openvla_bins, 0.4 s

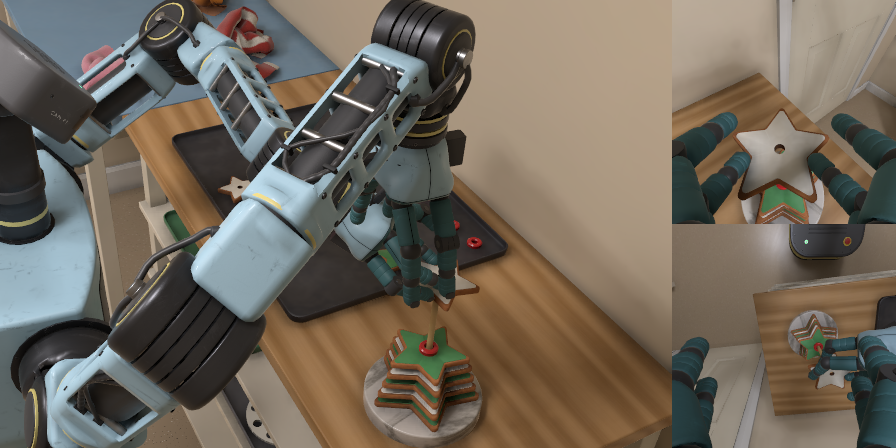R 64 23 864, -4 79 61, -37 -58 73, 112, tips 19 -66 131, 19 66 131, -19 66 131, -19 -66 131. L 120 53 1046, 81 54 21, -19 59 -78, 71, tips 19 44 130, 19 -44 131, -19 -37 132, -19 28 131. Base. Camera 912, 4 -79 -61

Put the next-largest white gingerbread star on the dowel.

128 128 128 128 128 128 255 128 128 128 128 128 128 128 128 128 128 128 128 127 135 130 128 128 128 164 128 128 128 128 128 128 128 128 128 128 128 128 128 128 128
